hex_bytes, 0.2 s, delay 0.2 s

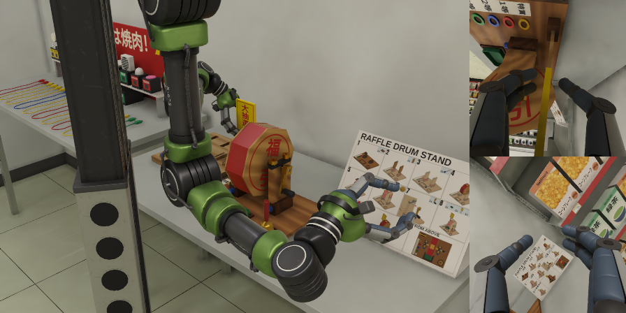R 275 485 812, 92 4 39, 24 71 -66, 42, tips 0 -30 145, 12 29 147, -12 29 147. L -2 708 1728, 36 80 -47, 75 5 66, 31, tips 0 25 145, 12 -23 147, -12 -23 147. Base. Camera 905, -1 43 90, 100 3 0

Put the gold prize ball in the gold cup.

800800800800800800AAC8008008008008008008008008008A87BF6ED7D38667BFC15800800800800800800800800800800800800
